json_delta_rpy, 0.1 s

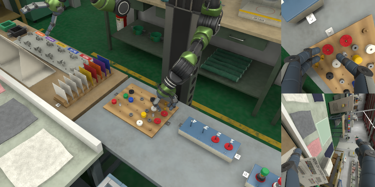R 649 -363 402, 87 -22 -44, 43 -11 90, 126, tips 0 -75 146, 12 74 147, -12 74 147. L 459 235 55, 0 0 -100, 83 -55 0, 38, tips 0 28 145, 12 -27 147, -12 -27 147. Base. Camera 1138 626 897, -56 -45 -69, -61 79 -1

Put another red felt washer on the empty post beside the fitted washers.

{"left": {"position": {"x": -0.4, "y": 0.2, "z": -0.5}}}
